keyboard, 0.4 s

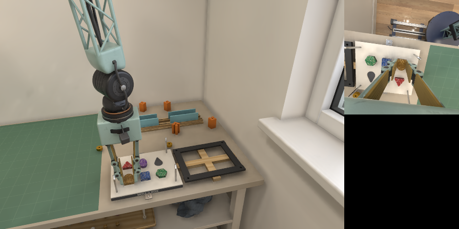R -167 561 589, 0 100 0, -98 0 -22, 33. Base. Camera 1404, -1 48 87, 100 3 0

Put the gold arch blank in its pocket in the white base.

> z15
